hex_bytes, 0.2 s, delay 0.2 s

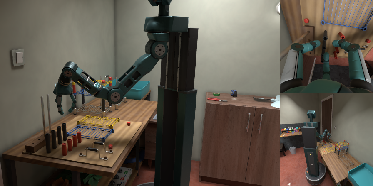R -402 418 1245, 0 100 1, 79 1 -61, 41, tips 0 -29 152, 25 14 153, -25 14 153. Base. Camera 603, 0 24 97, 100 -2 0

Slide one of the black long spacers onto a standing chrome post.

5E08B18A87E180C730BA4800800800800800800800800800800800800
